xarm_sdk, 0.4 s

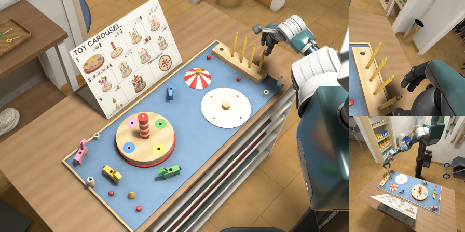R 24 -630 189, 6 -3 -100, -5 -100 3, 37, tips 15 20 124, 24 72 125, 6 72 126, -10 40 66, -21 39 60. Base. Camera 392 365 1193, -1 -56 -83, -100 2 1
arm.set_servo_cartesian([23.6, -630.1, 189.2, 178.5, -3.3, -2.5])
arm.set_gripper_position(325)
arm.move_thumb(14.7, 20.4, 124.3)
arm.move_index(24.2, 71.8, 125.4)
arm.move_middle(5.9, 72.4, 125.5)
arm.move_ring(-9.8, 40.3, 66.3)
arm.move_little(-21.3, 39.4, 59.8)
base.move(0.0, 0.0, 0.0)

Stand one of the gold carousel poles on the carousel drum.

arm.set_servo_cartesian([24.7, -630.7, 153.7, 178.5, -3.3, -3.1])
arm.set_gripper_position(228)
arm.move_thumb(15.1, 26.5, 124.1)
arm.move_index(23.9, 66.4, 125.4)
arm.move_middle(6.0, 66.8, 125.5)
arm.move_little(-21.3, 38.4, 59.8)
base.move(0.0, -0.1, 0.0)
